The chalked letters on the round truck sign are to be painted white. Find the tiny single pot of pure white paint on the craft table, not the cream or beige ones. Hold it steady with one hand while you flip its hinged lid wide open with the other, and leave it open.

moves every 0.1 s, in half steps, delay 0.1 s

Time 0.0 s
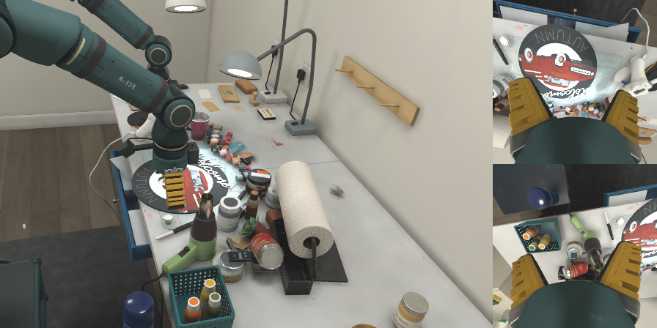C533 R476640433500600500464500593087e415547395 L453652534500600500464500593087e383557521

hold
Le502498493
Le507496480
Le511494470
Le513494468
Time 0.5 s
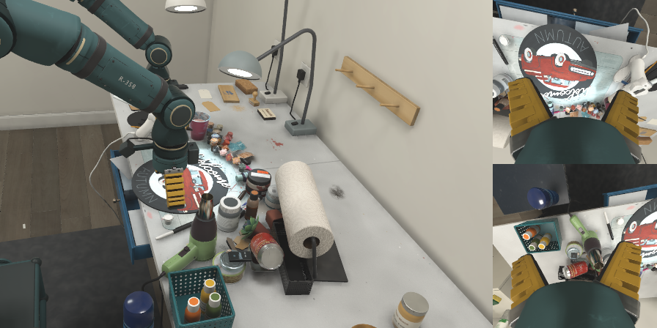C533 R476640433500600500464500593087e415547395 L453652534500600500464500593087e385557517

R499502502500500500460 L500500498500500500463e511494468
R489518521503500495460 L490510486503502489500e495482472
R478536545503500489460 L478522468507504478500
R466550562506498484475 L469528456507504469500
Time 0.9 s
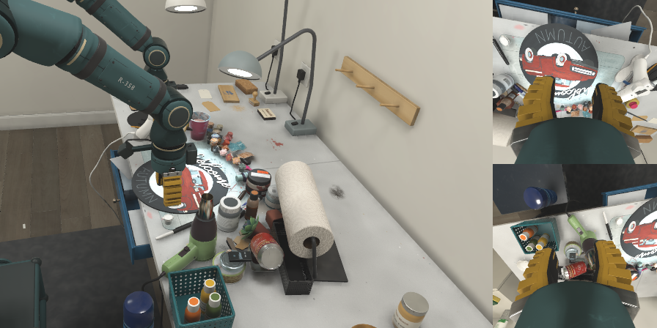C533 R475643435502600501464500593049e415547396 L452654532505600501465500594052e385555513

R462558571508498482500 L468530454508504467500
R461562574508500482500 L470532454509506469500
R461562576507500480500 L472532453509506469500
R461562576507498480500 L470532454508506467500
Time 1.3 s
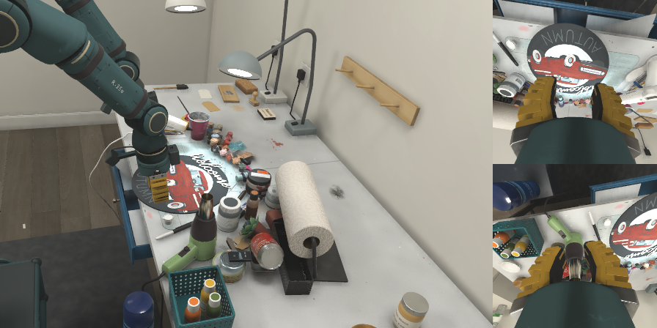C533 R467655450515599506464500593029e416547405 L446660522527596507469502595052e380548508

R459562576507498480500 L469530452508506467500
R461564576507500480500 L469532452508506467500
R465566577507500480500 L470532454508504467500
R492562568506498484500 L470530456506504468500
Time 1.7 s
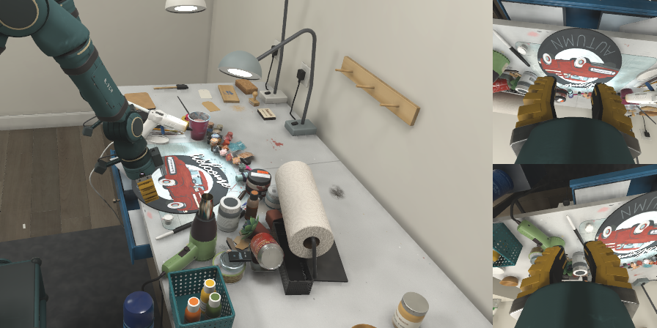C533 R458670467530595512463500593029e409551436 L439668512551585511474503596052e384548496

R519562559505498488500 L470532454508506467500
R543552539 L472532453509506469500
R548544525 L472532453509504469500
R543530516 L470530454508504467500e553564464
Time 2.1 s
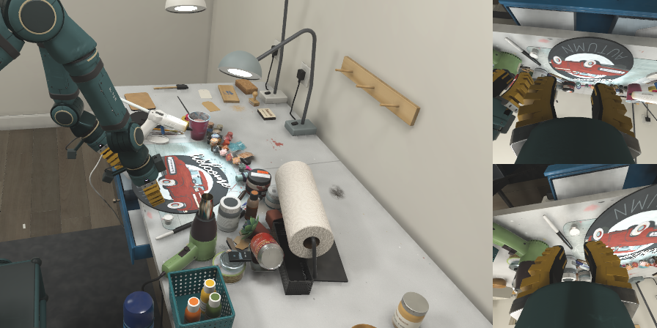C533 R463680476535593514462500593029e409560449 L433673503567573513478503597052e390553488

R532522513 L470530454508506467500e557576465
R518512506 L470530456508506467500e557588465
R507504502 L470532454508506467500e557598480
L468532452508504467500e553608491
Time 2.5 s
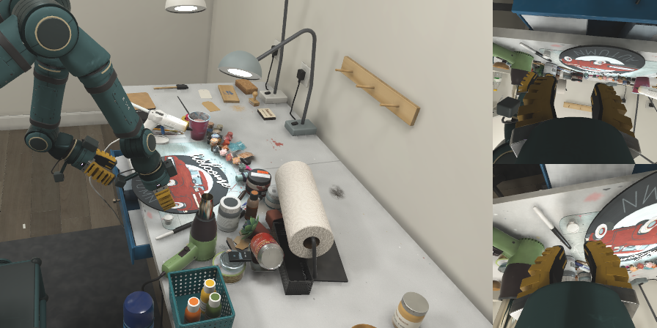C533 R469684478534593514462500593029e415566448 L426680492584552515482501598052e404573479

L470530456508504467500e548612502
L482522469505504478500e530580505
L492512485501502489500e514542507
hold
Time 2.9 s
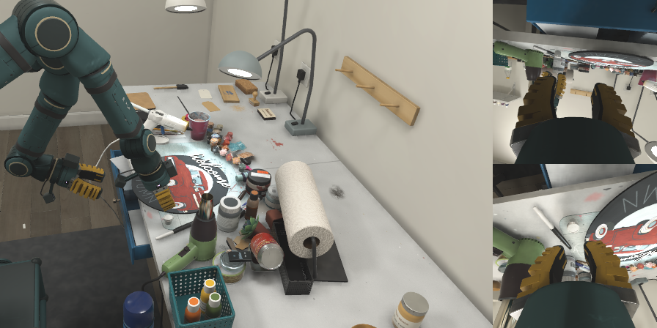C533 R469684479535593514462500593029e415566448 L422685486591538515484500599052e410588479

hold
hold
L500500500
Re506500492
hold
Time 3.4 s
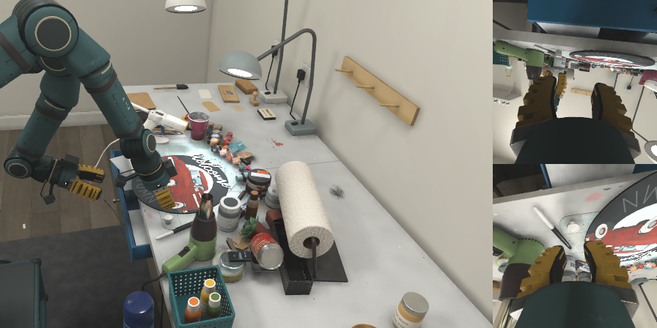C533 R469684479535593514462500593029e416566448 L422685486591538514484500599052e411589479

Re512500483
Re515500478
Re518500475
Re520502472
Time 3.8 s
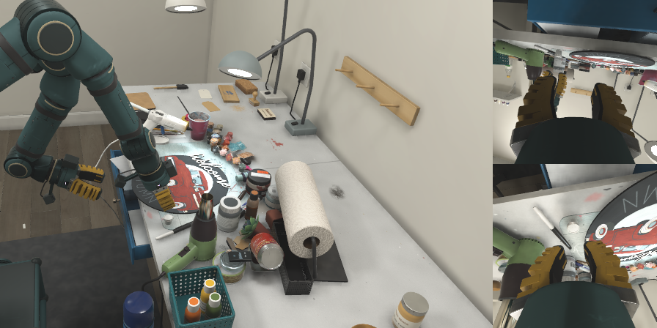C533 R469684479535593514462500593029e419566444 L422685486591538514484500599052e411589479

Re524504465
Re531508457
Re534510452
R507516502500502500500e532522469
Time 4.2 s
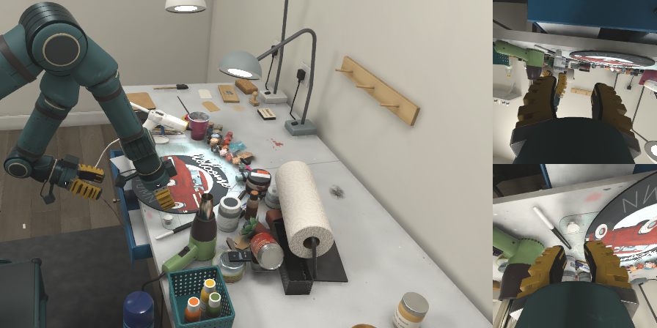C533 R469684479535593514462500593029e424567436 L422685486591538514484500599052e411589479

R516536504e529538491
R516554506e525548510
R516558504500502500500e519550518
R509556504
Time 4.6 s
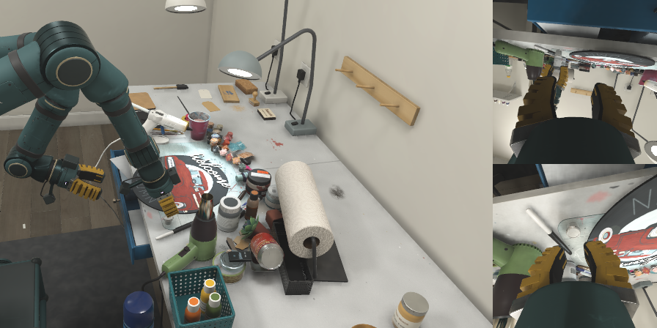C533 R471692479535593514463500593029e429574435 L422685486591538514484500599052e411589479

R504550501
R500536500
R500526500
R500514502
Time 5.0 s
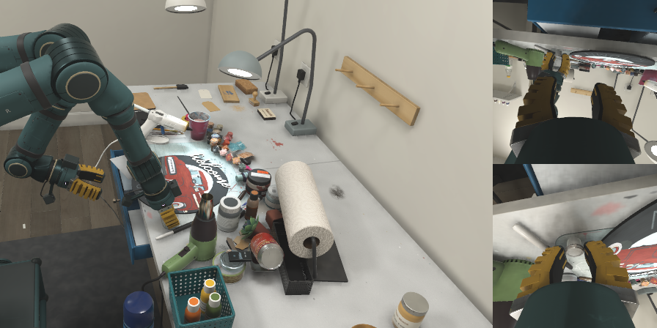C533 R472701480535593513464500593029e431582439 L422685486591538514484500599052e411589479

hold
hold
hold
hold
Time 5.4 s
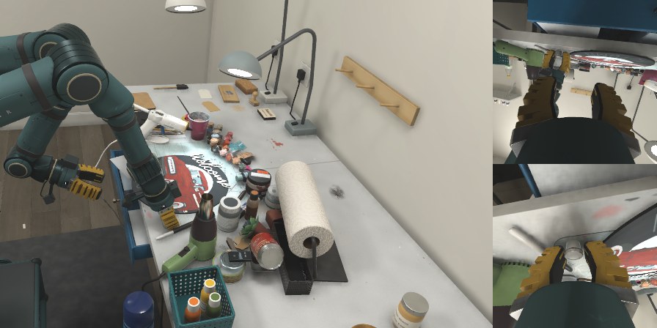C533 R472702480535593513464500593029e431583440 L422685486591538514484500599052e411589479

hold
hold
hold
hold
hold
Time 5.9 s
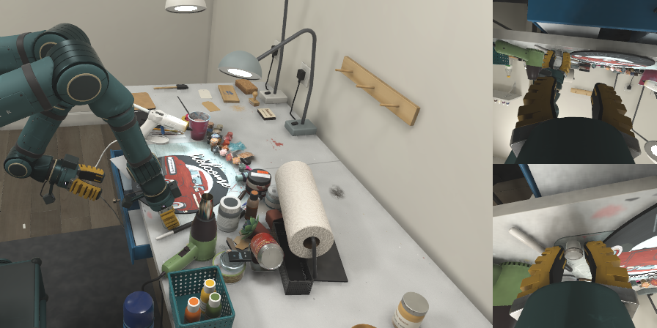C533 R472702480535593513464500593029e431583440 L422685486591538514484500599052e411589479

hold
hold
R500502498500500500482
hold
hold
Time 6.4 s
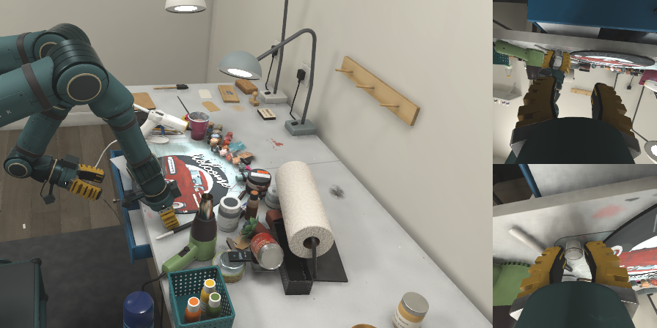C533 R472702480535593513464500593029e431583440 L422685486591538514484500599052e411589479

hold
hold
hold
R502498500 L503500497
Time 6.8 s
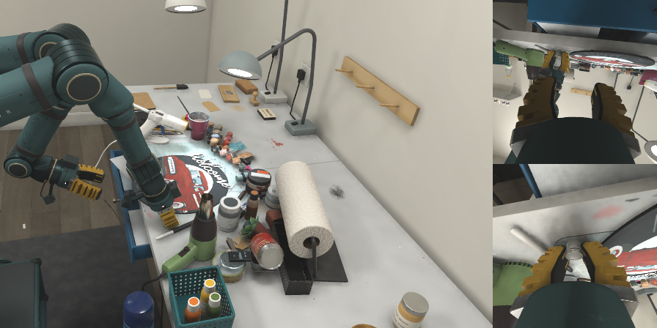C533 R472702480535593513464500593020e431583440 L422685486591538514484500599052e411589479

R502478500 L516502480501496498500
R500454498 L529504460501494498500
R491430498500504500490 L539506441501490496500
R484420494500510500500 L547506431501488496500
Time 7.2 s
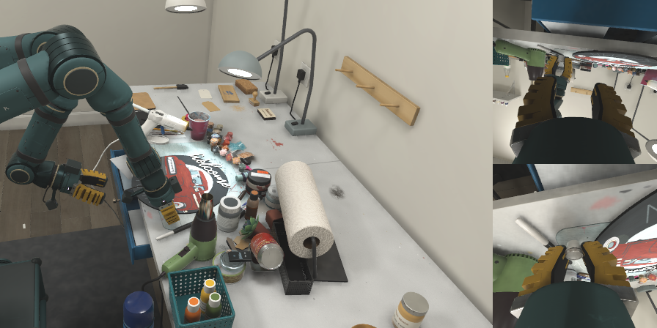C533 R472696480535593513464500593020e430580438 L426685481592536517481500598052e410588477

R477426491500516502500 L551506425501486496500
R472438488500520502500 L557506430501486496500
R473452490500520500495 L566502449501486498500
R480466493498514500500 L569498472500488498500
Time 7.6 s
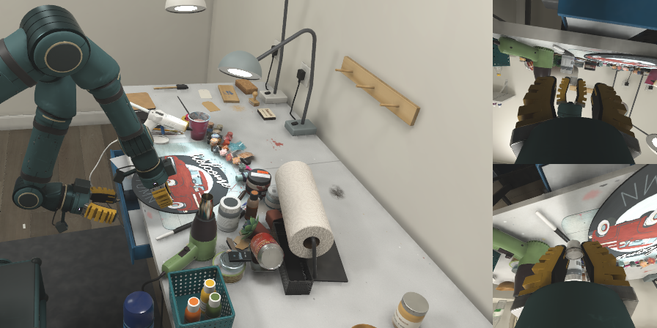C533 R467680477537593509477499597019e424565433 L439687465590533528470499596052e409589468

R489482497498508500496 L564494492500490498500
R498494499500504500505 L556494502500492500500
L543494508
R500502502500500500490 L531494507498496500500
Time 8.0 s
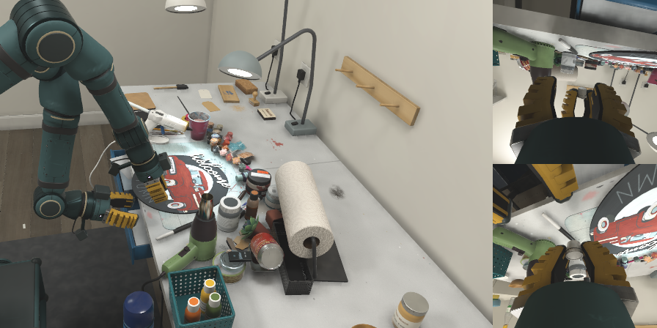C533 R465678477537593507481500598019e422563433 L451686465589532533465500594052e409588469

R500500500500498500493 L516498504
R500500500 L506500500500500500500
R500500500500500500500 L500500500
hold
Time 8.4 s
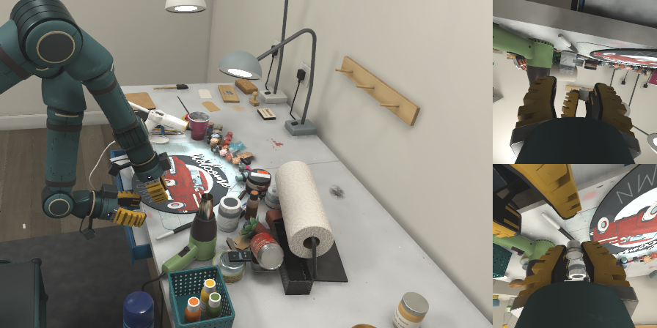C533 R465678477537593508480500598019e422563433 L453685465588532534464500593052e409587470

hold
hold
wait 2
L522494505
L541488508
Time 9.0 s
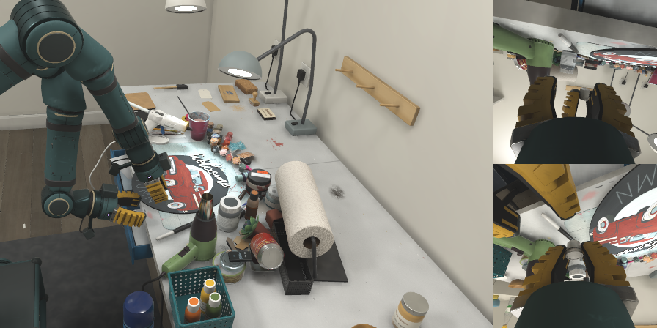C533 R465678477537593507481500598019e422563433 L453685465588533534464500593052e409587469

L539490509
L522494505
L511496501
L506494500
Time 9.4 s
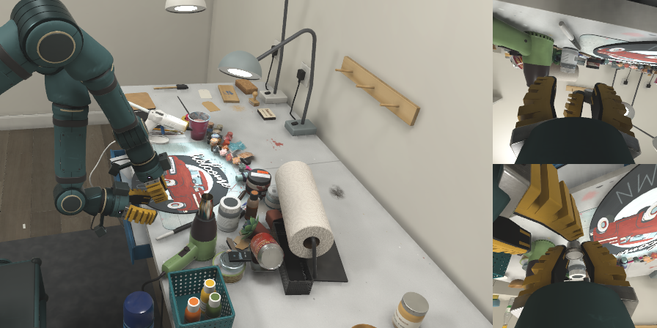C533 R465678477537593507481500598019e422563433 L460683467588533534464500593052e409586471

L502492501
L500490500
L500490500
L500490498
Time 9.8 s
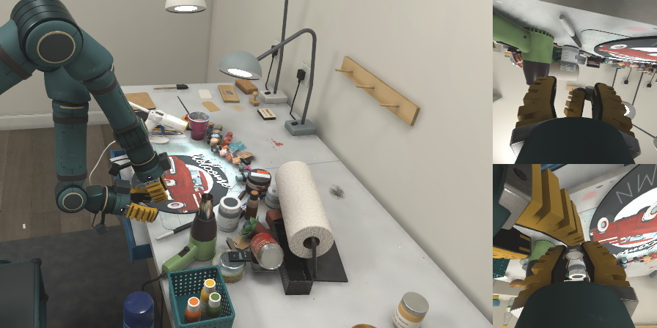C533 R465678477537593507481500598019e422563433 L460682467588532534464500593052e409585472

L500488500
L500486500
L500488500
hold
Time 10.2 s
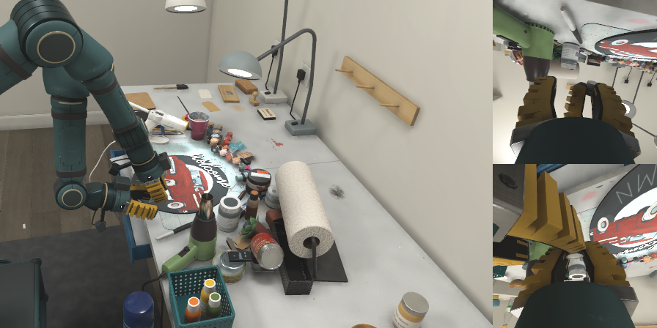C533 R465678477537593507481500598019e422563433 L460679467588532534464500593052e408582472

R500500500500500500504
hold
hold
hold
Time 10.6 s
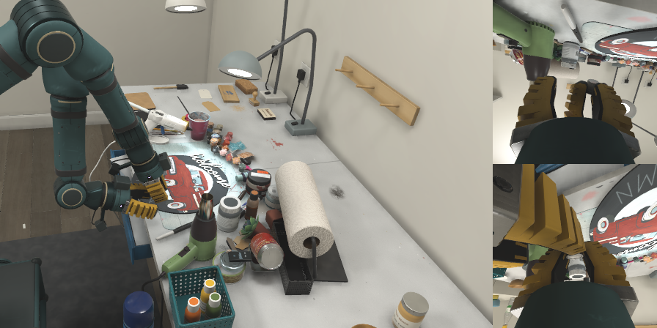C533 R465678477537593507481500598019e422563433 L460679467588532534464500593052e407582472

hold
hold
L476502496
L448508490
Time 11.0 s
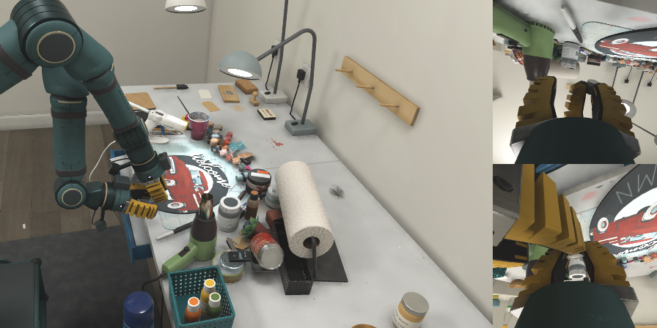C533 R465678477537593507481500598019e422563433 L460679467588532534464500593052e407582472

L424520486500504500500
L415528490500510500500
L409524508500514502500
R502504501500498500500 L411510530500516502500
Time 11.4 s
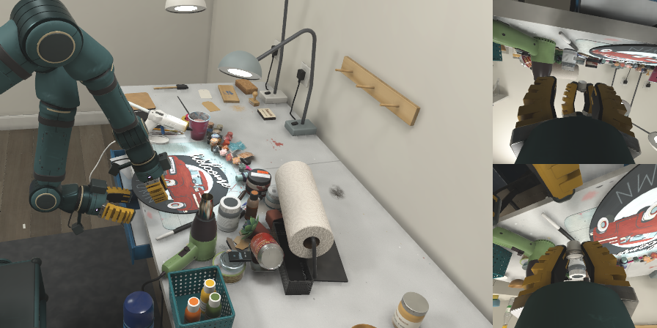C533 R465678477537593507481500598019e422563433 L444683465590533530469500595052e408584469

R516522506500488500500 L423490554499514502500
R530544513500478500500 L435476572499514504500
R534566514500476500500 L449472575499514504500
R528576512500480500500 L457474566499512504500
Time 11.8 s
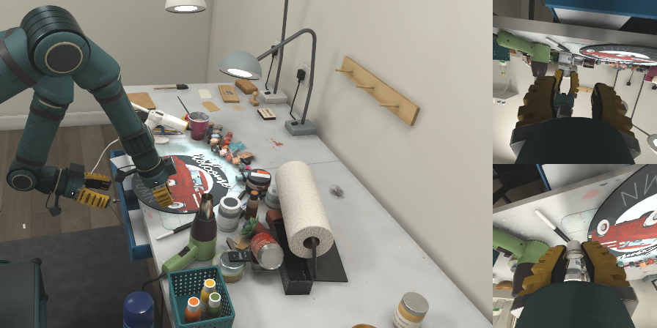C533 R469684479536593511471500596019e425567434 L429680476591535520479500598052e408583473

R516576504500488500500 L466478552499510502500
R505564503 L475484539500508502500
R500550500 L485492524
R500532500
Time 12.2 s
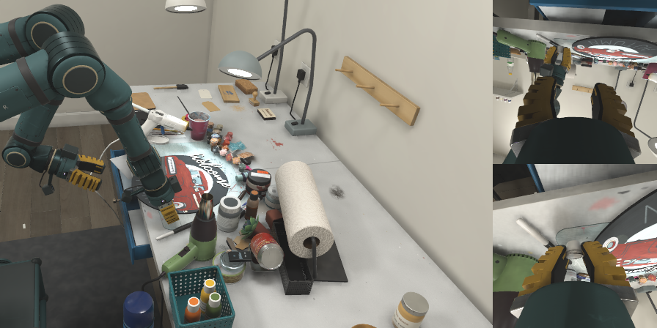C533 R472699480534593513464500593019e430579439 L422676486592537513486500599052e407579480

R500516498
hold
R500502500500500500490
hold
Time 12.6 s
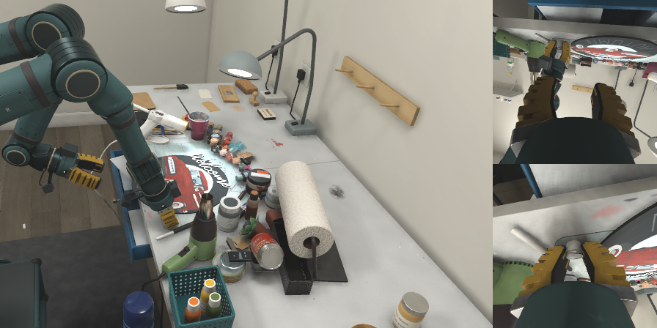C533 R472702480535593513464500593019e430582441 L422676487592537513486500599052e407579481

hold
hold
hold
R500502502500500500495
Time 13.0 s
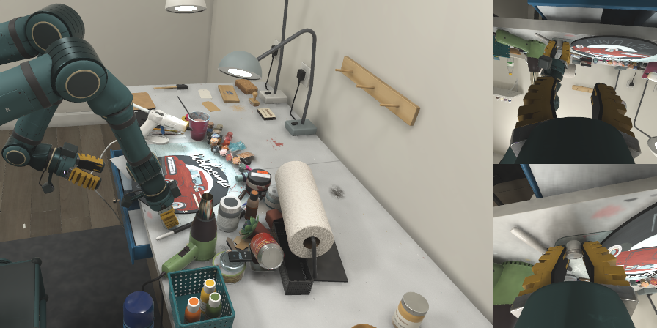C533 R472702480535593513464500593019e430582441 L422676486592537513486500599052e407579481

hold
hold
R500502500500500500509
hold
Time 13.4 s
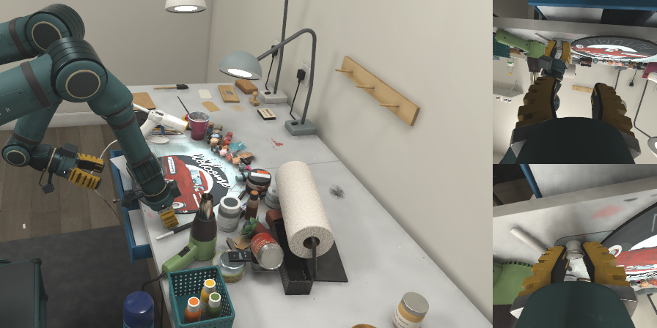C533 R472702480535593513464500593027e430583441 L422676487592537513486500599052e407579481

hold
hold
hold
R500502502
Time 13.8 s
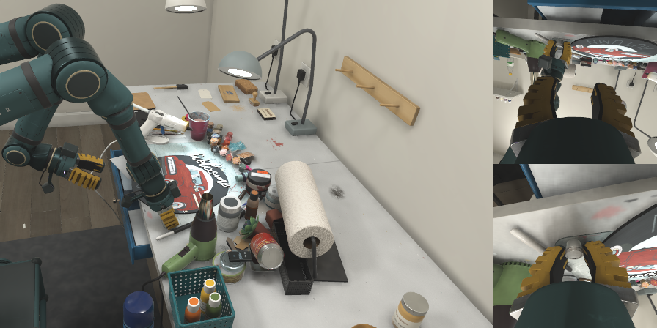C533 R472702480535593513464500593026e430583441 L422676487592537513486500599052e407579481

R500504502
R500504500
hold
hold
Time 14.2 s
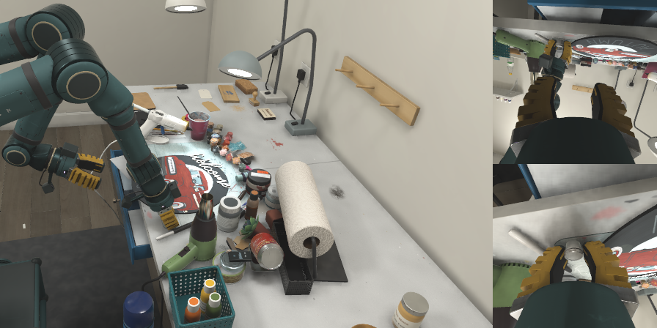C533 R472703480535593513464500593026e430583441 L422676487592537513486500599052e407579481

hold
hold
R498500499
hold
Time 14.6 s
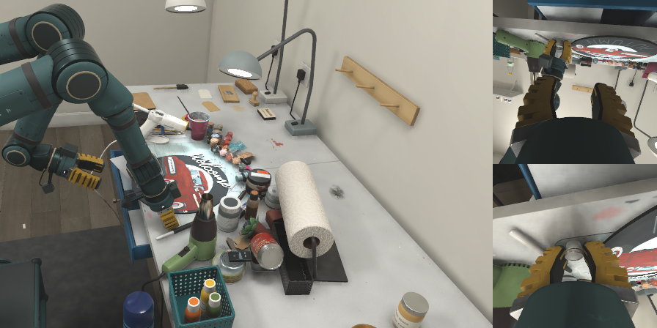C533 R472703480535593513464500593026e430583441 L422676487592537513486500599052e407579481

hold
hold
hold
R500500500500500500483
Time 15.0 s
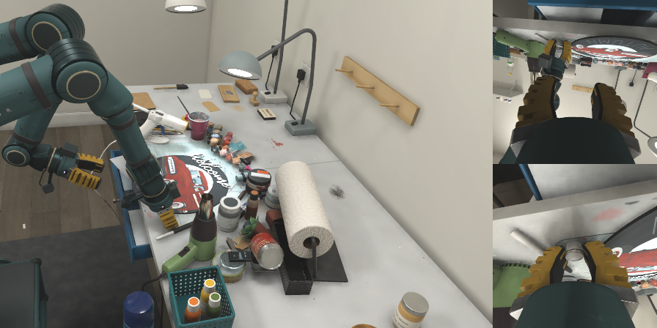C533 R472703480535593513464500593026e430583441 L422676487592537513486500599052e407579481

hold
hold
hold
hold
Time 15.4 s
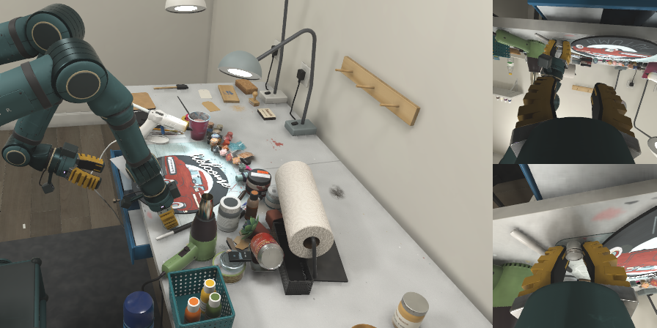C533 R472702480535593513464500593019e430583441 L422676486592537513486500599052e407579481

hold
hold
R500490500
R500470500
R498444500 L507500488500498500500
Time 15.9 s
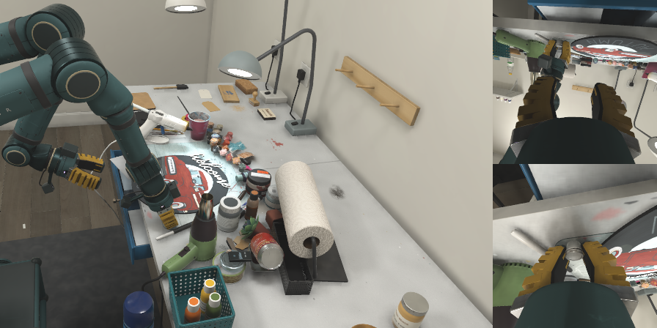C533 R472702480535593513464500593019e430582441 L422676487592537513486500599052e407579481

R493424498500502500500 L519502468500494498500
R488416495500508500500 L533504449499490496500
R481412490500516500500 L543506434501488496500
R475422490500518500500 L548506426501486496500
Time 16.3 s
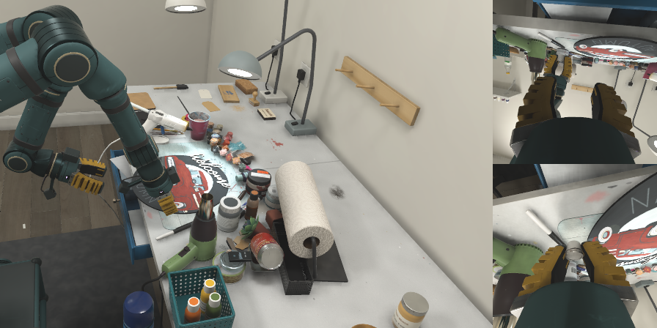C533 R470685479535593512467500595019e425567434 L427677479592536518481500598052e407579475

R475430490500518500500 L553506423501486496500
R482446492498514500500 L558504436501486498500
R486458493499510502500 L567500456501486498500
R491472496500508502500 L569496481500488498500
